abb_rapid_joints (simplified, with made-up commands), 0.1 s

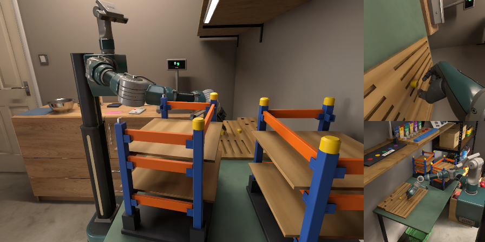R joints 75 49 -88 78 121 -41 -104, 660 -152 52, 58 11 -81, -17 99 1, 14, tips 15 27 124, 16 67 125, 6 44 74, -9 40 66, -21 39 60. Torso joints 741. Base. Camera 510 -1112 400, -6 95 -31, 100 5 -2
MoveAbsJ [74.9,48.8,-87.8,77.8,121.0,-40.5,-104.0], v10, fine, tool0;
g_MoveTo 13.9;
Set_thumb [15.0,26.5,124.1];
Set_index [15.5,66.9,125.1];
Set_middle [5.8,43.9,74.3];
Set_ring [-9.5,40.4,66.0];
Set_little [-21.3,39.2,59.5];
Set_torso [740.9];
Set_base [0.0,0.0,0.0];

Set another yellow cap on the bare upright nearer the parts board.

MoveAbsJ [74.7,48.7,-87.8,77.8,121.0,-40.5,-104.1], v10, fine, tool0;
Set_thumb [15.4,27.0,124.1];
Set_index [14.8,66.2,125.1];
Set_middle [6.2,43.5,74.0];
Set_ring [-9.5,40.5,65.7];
Set_little [-21.3,39.3,59.5];
Set_base [-0.1,-0.1,0.0];
